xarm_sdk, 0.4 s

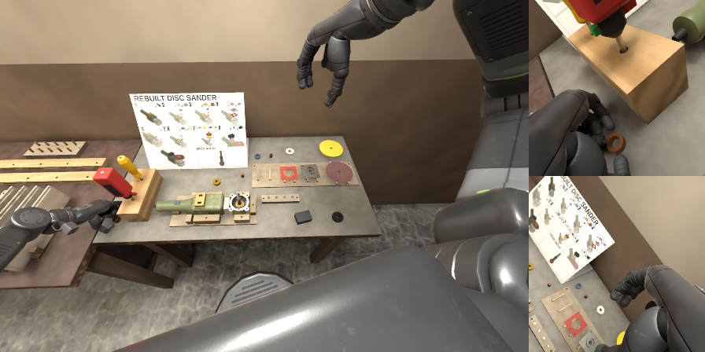R 356 -218 455, 0 0 -100, 99 17 0, 56, tips 15 11 125, 24 83 126, 6 82 125, -10 40 66, -21 39 60. L 479 404 -3, -9 -15 -98, -86 51 0, 19, tips 17 -23 106, 17 -71 107, 6 -43 75, -10 -40 66, -22 -39 60. Base. Head -17 53. Camera 65 -21 641, 56 -18 -81, -30 -95 0
right.set_servo_cartesian([356.4, -218.0, 455.0, 179.8, 0.1, 99.9])
right.set_gripper_position(496)
right.move_thumb(15.0, 11.4, 124.6)
right.move_index(23.9, 82.7, 125.8)
right.move_middle(6.3, 82.2, 125.4)
right.move_ring(-9.7, 40.3, 65.9)
right.move_little(-21.3, 39.4, 59.6)
left.set_servo_cartesian([478.5, 404.2, -3.4, -180.0, -10.2, -120.8])
left.set_gripper_position(170)
left.move_thumb(16.6, -23.0, 106.1)
left.move_index(16.9, -70.9, 107.2)
left.move_middle(6.3, -43.5, 74.7)
left.move_ring(-9.7, -40.0, 66.4)
left.move_little(-21.6, -39.1, 59.9)
base.move(0.0, 0.0, 0.0)
head.move(-17.4, 53.5)

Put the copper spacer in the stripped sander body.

right.set_servo_cartesian([355.7, -218.2, 455.2, 179.8, 0.0, 99.9])
right.move_thumb(14.7, 10.7, 124.6)
right.move_index(23.9, 83.0, 125.7)
right.move_ring(-9.7, 39.7, 65.3)
right.move_little(-21.1, 39.3, 59.6)
left.set_servo_cartesian([478.5, 403.6, -5.4, -179.9, -10.1, -120.8])
left.set_gripper_position(137)
left.move_thumb(17.0, -26.5, 105.9)
left.move_index(17.4, -67.9, 107.2)
left.move_middle(6.3, -43.5, 74.2)
left.move_ring(-10.5, -40.1, 65.9)
left.move_little(-20.5, -39.1, 59.4)
base.move(-0.1, 0.1, 0.0)
